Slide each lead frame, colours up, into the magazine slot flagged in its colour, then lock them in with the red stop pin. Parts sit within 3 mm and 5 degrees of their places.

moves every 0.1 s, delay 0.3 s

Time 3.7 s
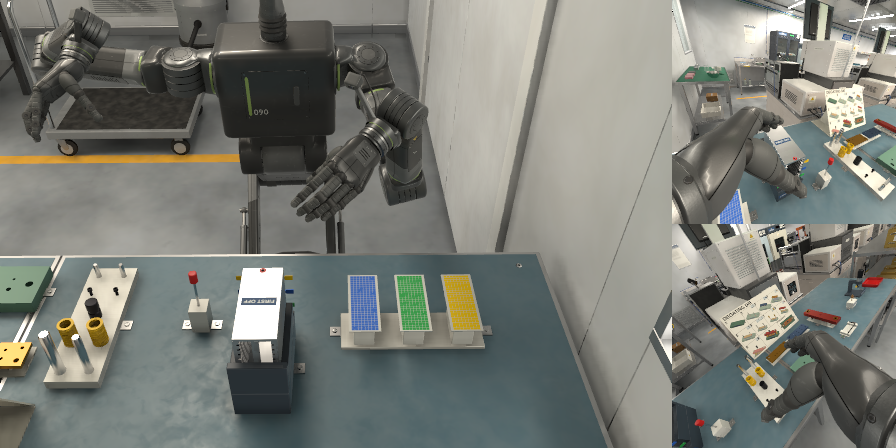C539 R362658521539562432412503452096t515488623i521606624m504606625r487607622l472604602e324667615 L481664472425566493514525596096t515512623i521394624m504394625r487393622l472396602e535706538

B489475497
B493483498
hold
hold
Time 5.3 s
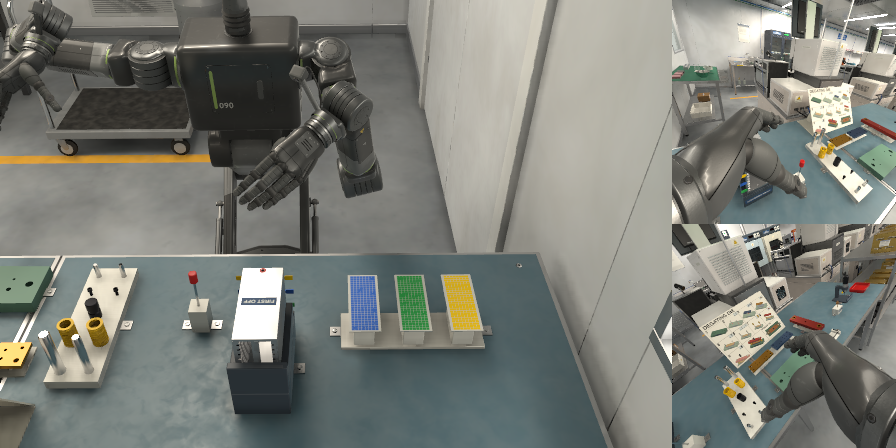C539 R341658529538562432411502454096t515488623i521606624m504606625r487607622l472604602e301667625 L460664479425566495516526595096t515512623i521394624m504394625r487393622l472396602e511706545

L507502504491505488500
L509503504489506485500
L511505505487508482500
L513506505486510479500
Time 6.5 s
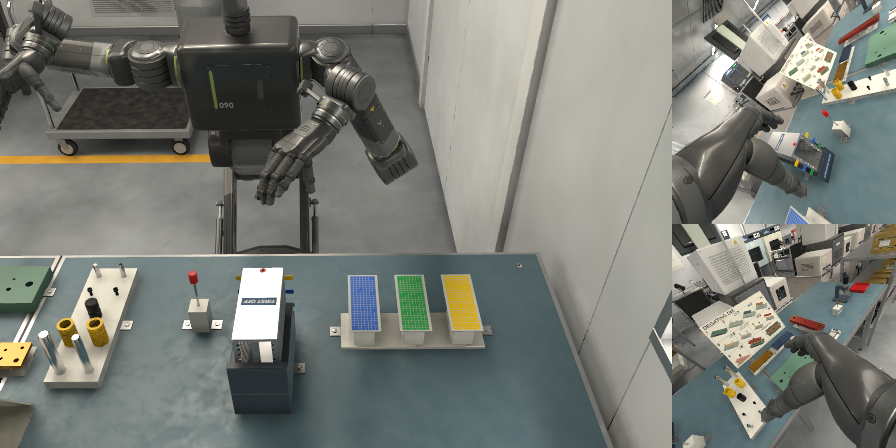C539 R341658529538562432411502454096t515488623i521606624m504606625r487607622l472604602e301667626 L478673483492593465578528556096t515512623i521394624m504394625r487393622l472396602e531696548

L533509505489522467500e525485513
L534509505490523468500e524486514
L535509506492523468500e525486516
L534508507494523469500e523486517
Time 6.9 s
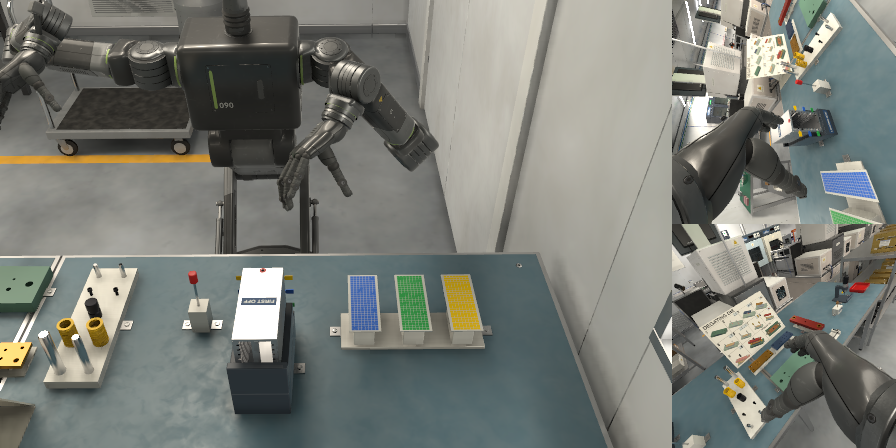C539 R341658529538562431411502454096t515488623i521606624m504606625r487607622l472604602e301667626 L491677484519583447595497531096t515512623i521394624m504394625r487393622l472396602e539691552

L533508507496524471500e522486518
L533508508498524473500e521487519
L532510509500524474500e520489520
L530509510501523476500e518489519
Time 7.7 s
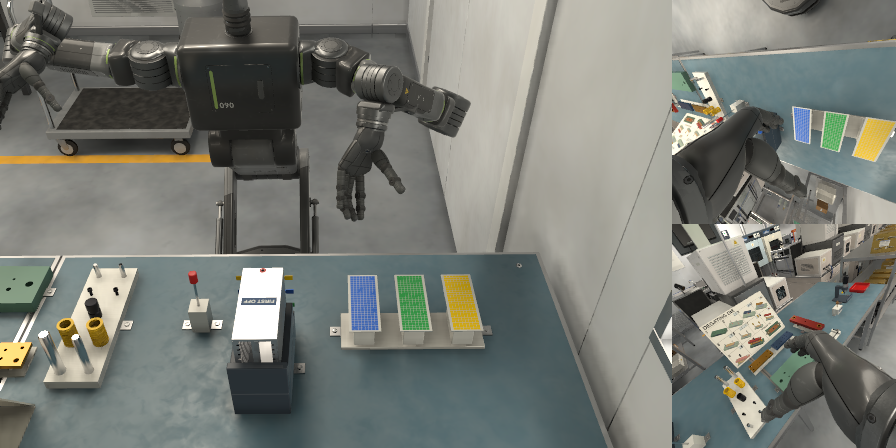C539 R342658529538563432411502454096t515488623i521606624m504606625r487607622l472604602e301667626 L520685491526551418556423470096t515512623i521394624m504394625r487393622l472396602e560679570

L520509512505518487500e511494518
L518509511505516489500e508495514
L515508510504514491500e507496513
L512507509504512492500e507497513
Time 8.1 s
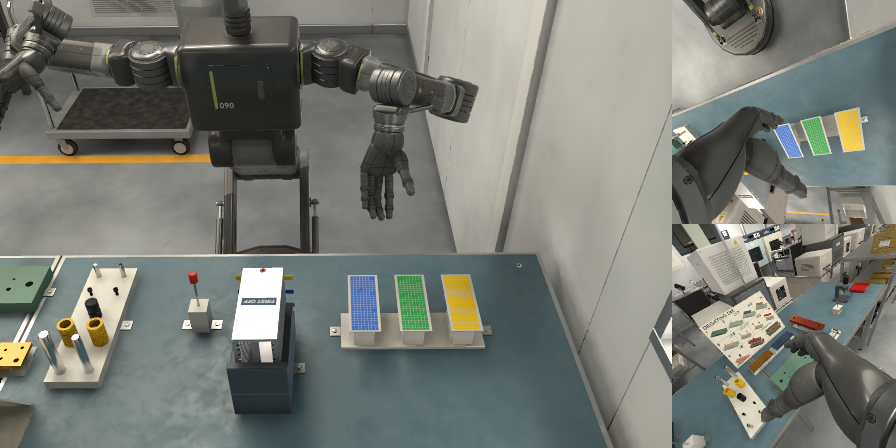C539 R341658529538562431411502454096t515488623i521606624m504606625r487607622l472604602e301667626 L529689496513552415526416453096t515512623i521394624m504394625r487393622l472396602e566675578

L510505508503509494500
L508504507503507496500
L505503505503505497500
L503501502501503498500
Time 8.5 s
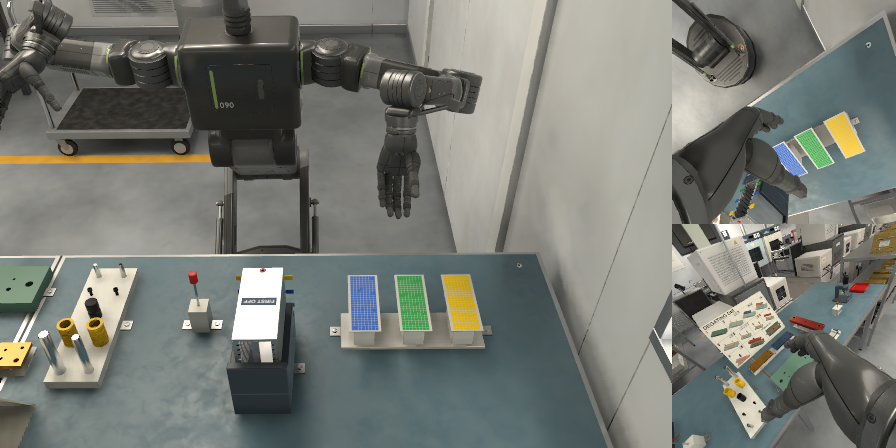C539 R341658529537562431411502454096t515488623i521606624m504606625r487607622l472604602e301667626 L534692500504555417506417445096t515512623i521394624m504394625r487393622l472396602e568674584

hold
hold
L500500500
hold
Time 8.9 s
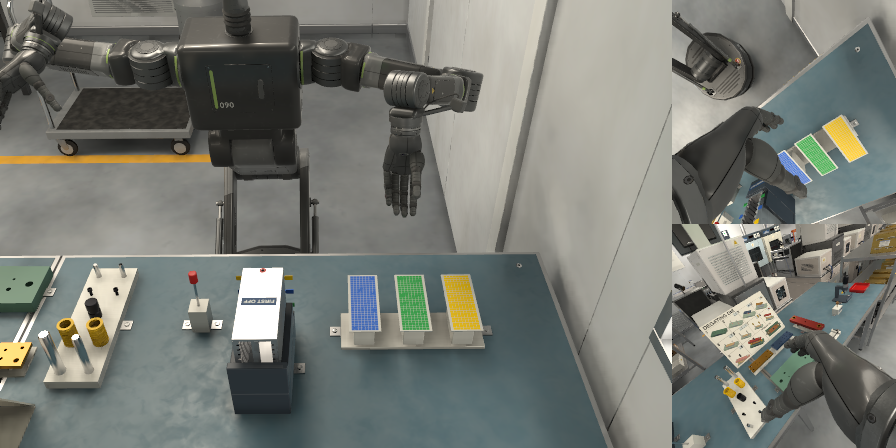C539 R341658529537562431411502454096t515488623i521606624m504606625r487607622l472604602e301667626 L536693502501557418501418443096t515512623i521394624m504394625r487393622l472396602e569674585

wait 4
L500507498496500500500t500495501i500505501m500505500r500505500l500503502
L500515496492500500500t500490501i500510501m500511500r500511500l500508504
L501523494488500500500t500489501i500512501m500512500r500512500l500509504
L501528492484500500500t500488500i500512500m500512500r500512500l501508504
L501531492483500500500t500488500i500511500m500512500r500512500l501506503
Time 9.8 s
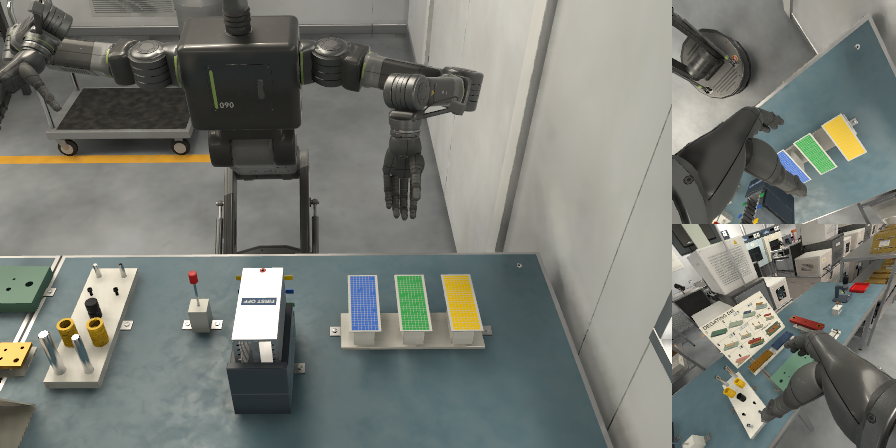C539 R341658529537562431411502454096t515488623i521606624m504606625r487607622l472604602e301667626 L536696501502552415501415448092t515507624i521400625m504399625r488399622l472399604e570675588

L501531492483500500500t500488500i500511500m500512500r500512500l500509503
L501531491483501500500t500487500i500511500m500512500r500512500l500511502
L500531491483501500500t500488500i500511500m500512500r500512500l500511500
L500532490484500501500t500490500i500512500m500512500r500512500
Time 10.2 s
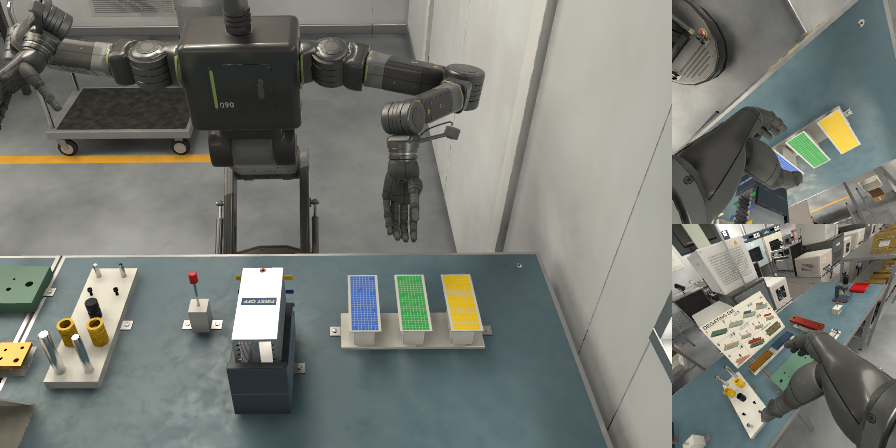C539 R342658530537562431411502454096t515488623i521606624m504606625r487607622l472604602e301667626 L536708496502530405500405470062t515492624i521415626m504415625r488414622l473410609e573679598

L500531489486500501500t500491500i500512500m500512500r500512500l499503498
L500525490490501500500t500491500i500511500m500511500r500510500l499506499
L500518492494500500500t500491500i500506500m500505500r500505500l500511500
L500511494497500500500t500498499i500503499r500503500l500511500
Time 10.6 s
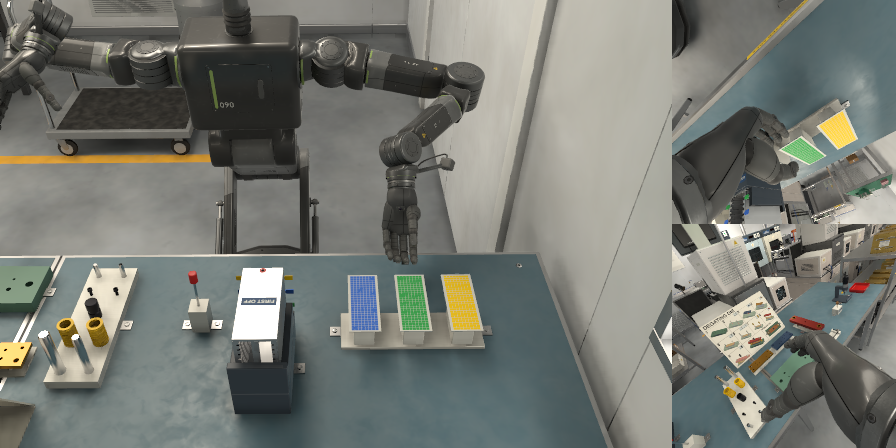C539 R341658530537562431411502454096t515488623i521606624m504606625r487607622l472604602e301667626 L536719493502509400500400491037t515480624i521428626m504428625r488428622l473422609e574681601

L500506496t501489497i500508498m500504499
L500502498499500500500t500498500i500501500m500502500l500502500
Lt500492498i500504499m500502499l500501500
Lt499504501i500497501m500499500
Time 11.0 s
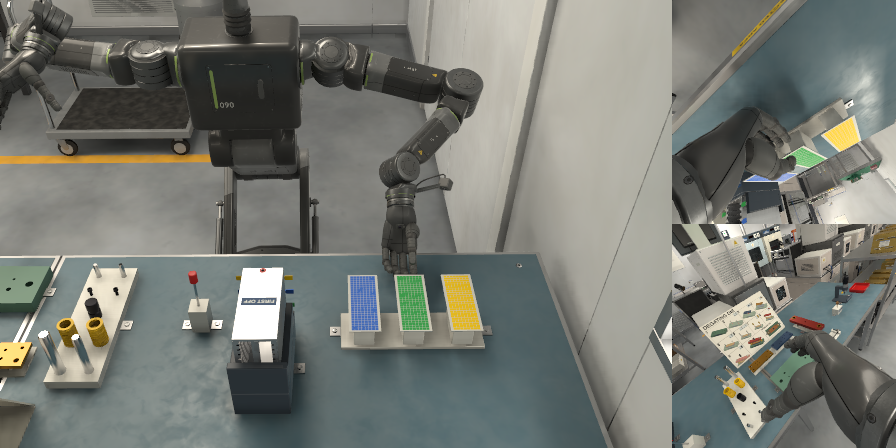C539 R341658529537562431411502454096t515488623i521606624m504606625r487607622l472604602e301667626 L536726489501501400500400499019t515471624i521438625m504436625r488435622l472433609e573685600

Lt499502501
L500500498i500497501
L500499489t500501501
L500499480e495503484
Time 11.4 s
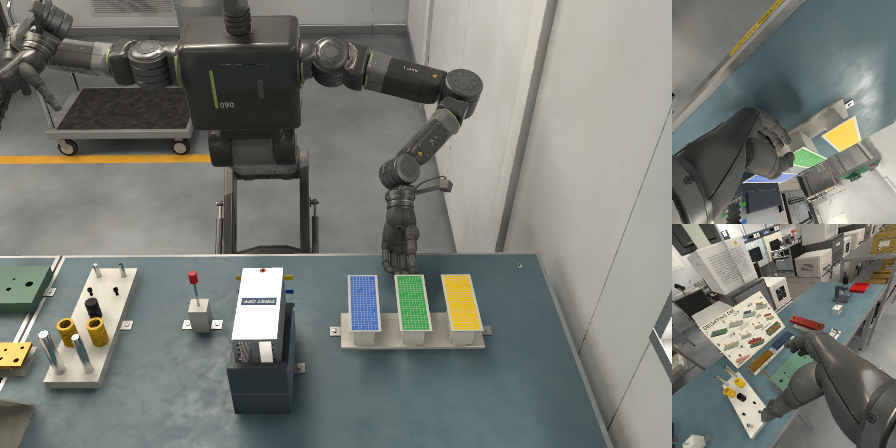C539 R342658529537562431411502454096t515488623i521606624m504606625r487607622l472604602e301667626 L536726489501500400500400500014t515468623i521439625m504437625r488436622l472434609e573686600

L500499477
L500499480
L500500487
L500499492
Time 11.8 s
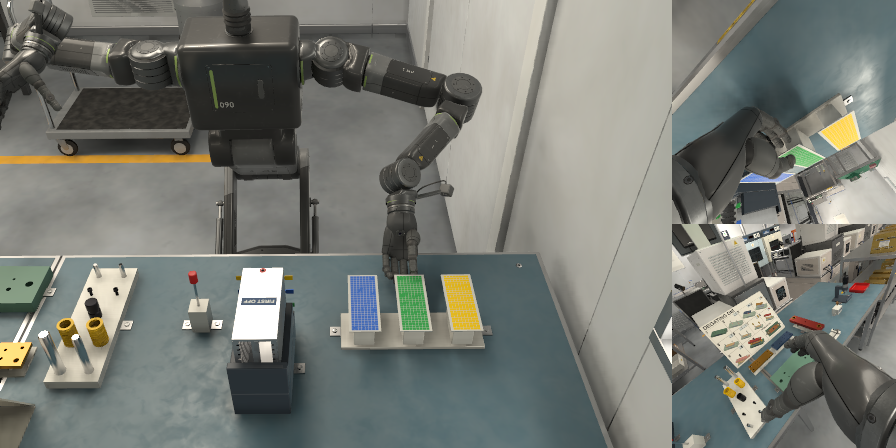C539 R341658529537562431411502454096t515488623i521606624m504606625r487607622l472604602e301667626 L536726482501500400500400500018t515470625i521437625m504437625r488436622l472434609e571687595

hold
hold
hold
Lt502487499i500506500m500506501r500506501l499507500
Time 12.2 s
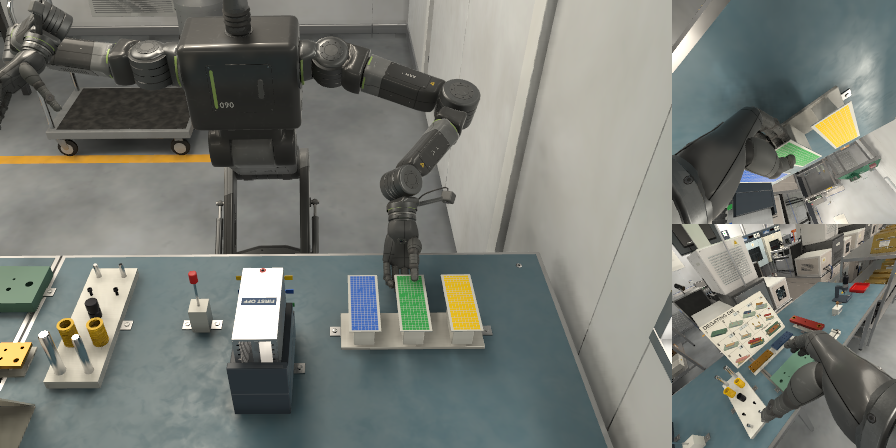C539 R341658529537562431411502454096t515488623i521606624m504606625r487607622l472604602e301667626 L536726478501500400500400500018t515470625i521437625m504437625r488436622l472434609e570688592

hold
Li500506500m500507501r500507500l500507500
Li500507498m500505499r500505499l501504500
Lm500503499
Lt499497498i500506498m500503498l501501500
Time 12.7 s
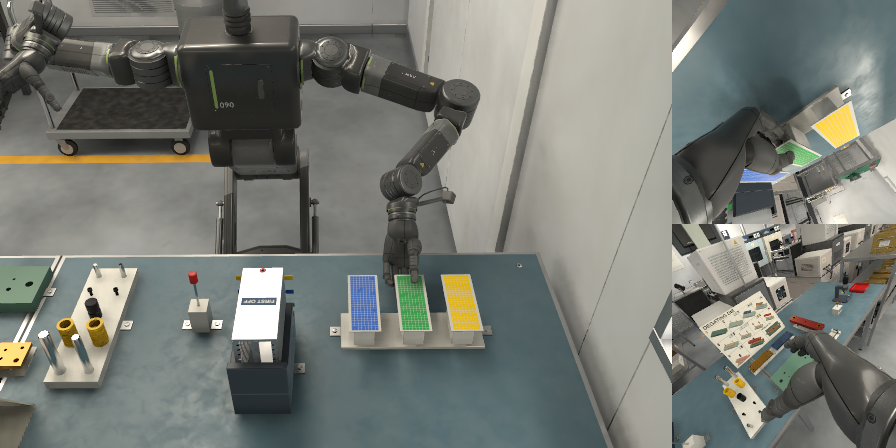C539 R341658529537562431411502454096t515488623i521606624m504606625r487607622l472604602e301667626 L536726478501500400500400500003t516459624i521442626m504442626r488441623l471440609e570688592

Lt499495497i499508498m500504498
Lt499493496m500504498
Lt500491496i499508497m500504499
Lt500488496i499509497
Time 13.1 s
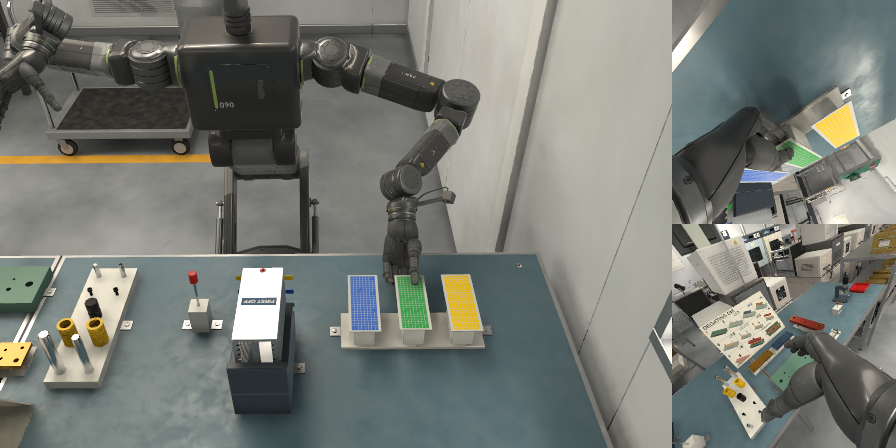C539 R341658529537562431411502454096t515488623i521606624m504606625r487607622l472604602e301667626 L536726478501500400500400500000t516459624i521446625m504445625r487444622l472443609e570688592

Lt500485496i500509496m500502500
hold
L500498501
L501493509
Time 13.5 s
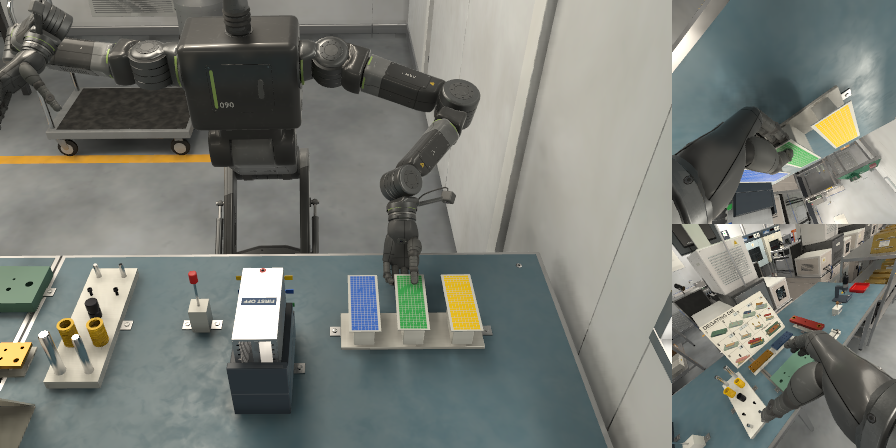C539 R341658529537562431411502454096t515488623i521606624m504606625r487607622l472604602e301667626 L536726478501500400500400500000t515460623i520448625m504447625r487445622l472443609e570688592

L500487518
L496488530
L488492536
L473495531
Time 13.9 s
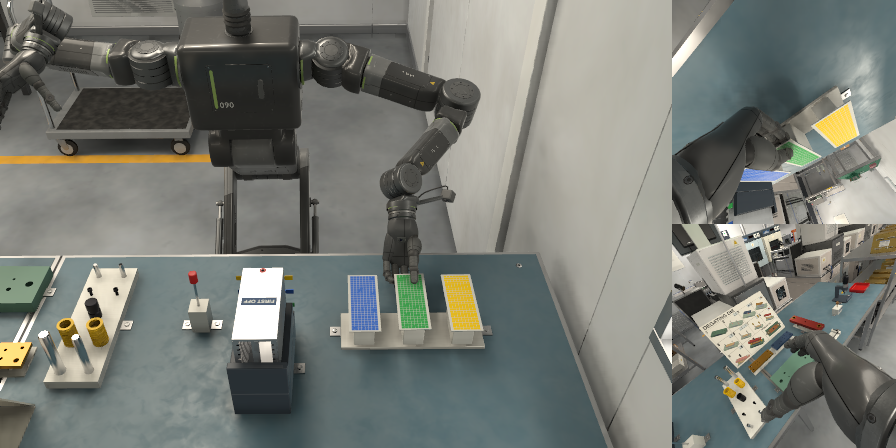C539 R341658529537562432411502454096t515488623i521606624m504606625r487607622l472604602e301667626 L536724481501500400500400500000t515458624i522447625m504446626r487444622l472443609e571686595

L458498521501499500500
L449500512
L447500507500499500500
L446500507500499500500
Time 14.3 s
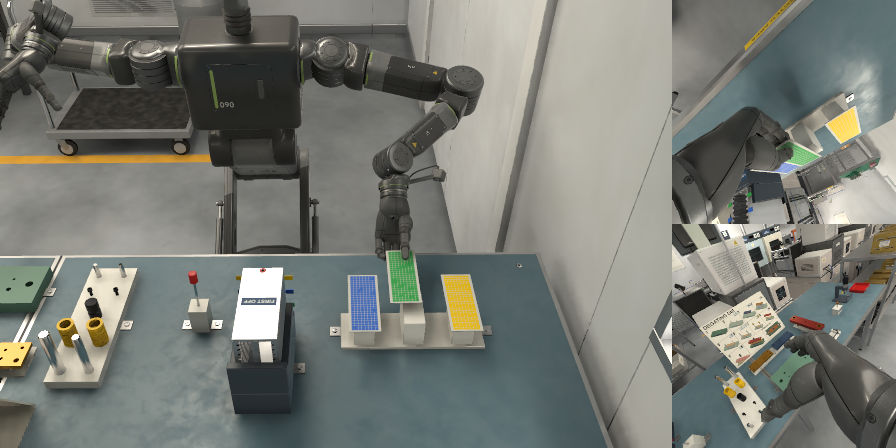C539 R342658530537562431411502454096t515488623i521606624m504606625r487607622l472604602e301667626 L528721495502500400500400500000t516458624i522447625m504446626r487444622l472443609e572685598

L446500507500499500500
L446500507500499500500e468523456
L447500508e463521457
L447499508500499501500e458521459
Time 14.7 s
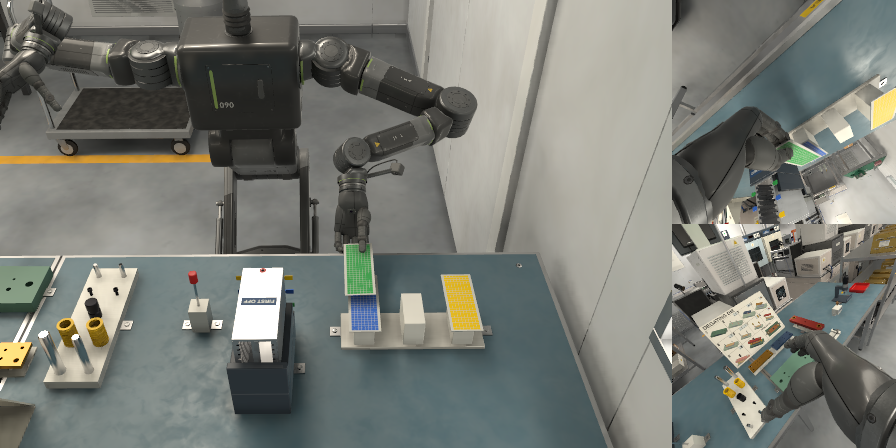C539 R341658529537562431411502454096t515488623i521606624m504606625r487607622l472604602e301667626 L508721498503501400500400499000t515458624i522447625m504446626r487444622l472443609e567693587

L447500507500499501500e453520461
L453500503500499500500
L461499498501499500500
L475500490
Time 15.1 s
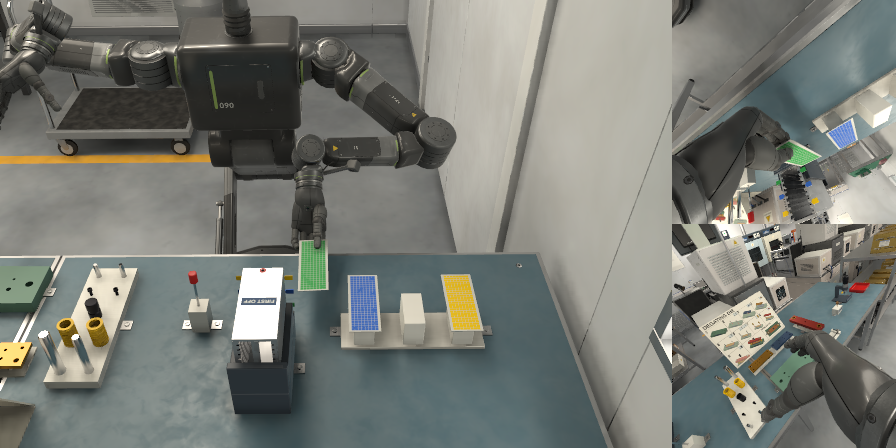C539 R341658529537562431411502454096t515488623i521606624m504606625r487607622l472604602e301667626 L481721501505501400501400499000t516458624i522447625m504446626r487444622l472443609e546705564

L490500484
L499499486
L501499491
hold
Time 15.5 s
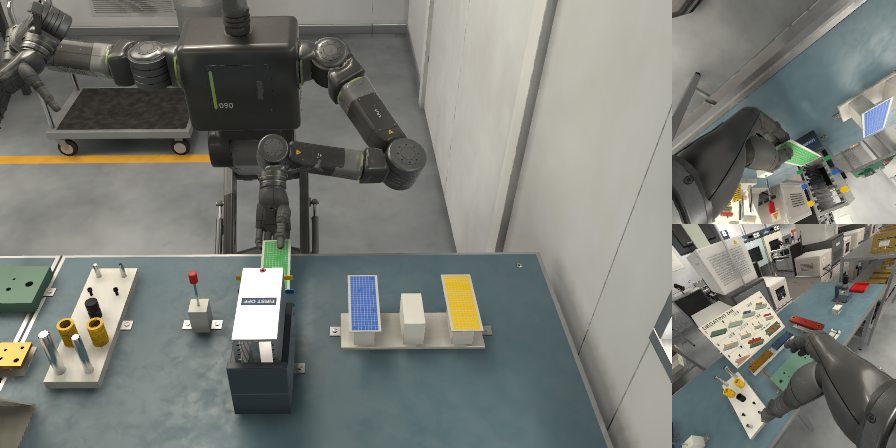C539 R341658529538562431411502454096t515488623i521606624m504606625r487607622l472604602e301667625 L466722499506502400500400498000t515458624i522447625m504446626r487444622l472443609e534708555

hold
L501499500
hold
hold
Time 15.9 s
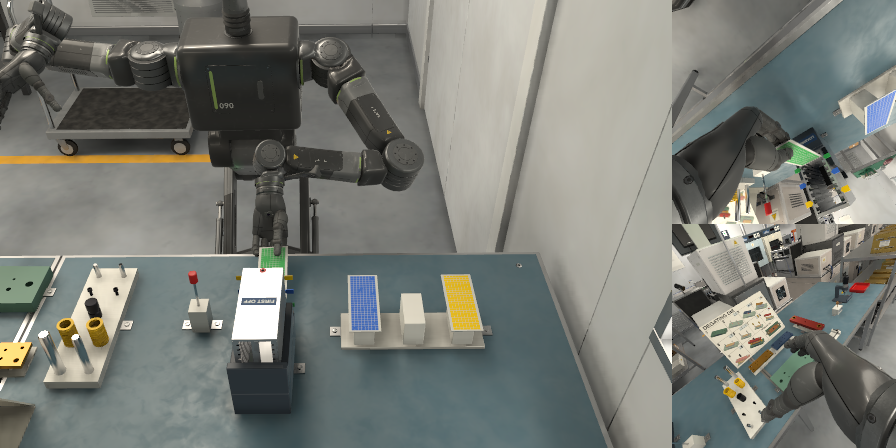C539 R341658529538562431411502454096t515488623i521606624m504606625r487607622l472604602e301667625 L466721495506502400501400498000t516458624i522447625m504446626r487444622l472443609e534707555

hold
hold
L502499500
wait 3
L501500496499502502500
